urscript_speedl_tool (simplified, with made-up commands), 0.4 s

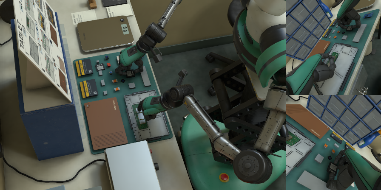R -36 1359 1062, 0 100 -1, -97 0 -24, 17, tips 17 23 106, 17 67 107, 6 43 74, -10 40 66, -21 39 59. L 60 1347 860, 8 100 -2, 95 -8 -29, 0, tips 32 -78 94, 28 -110 121, 5 -41 64, -10 -38 59, -22 -37 55. Base. Camera 1370, 1 82 58, 100 -1 0

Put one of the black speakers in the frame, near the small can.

right: speedl(in_tool([0.002, 0.001, -0.005, 0.00, 0.00, 0.00]), a=5)
right: rq_move(252)
right: set_thumb([0.000, 0.003, 0.000])
right: set_index([0.002, -0.004, 0.000])
right: set_middle([0.000, 0.000, -0.009])
right: set_ring([0.000, 0.000, -0.009])
right: set_little([0.002, 0.000, -0.010])
left: speedl(in_tool([-0.002, 0.004, -0.045, 0.00, 0.00, 0.00]), a=5)
left: rq_move(255)
left: set_thumb([0.000, 0.000, 0.000])
left: set_index([0.003, 0.001, 0.000])
left: set_middle([0.000, 0.000, 0.000])
left: set_ring([0.000, 0.000, 0.000])
left: set_little([0.000, 0.000, 0.000])
set_base([0.000, 0.000, 0.000])
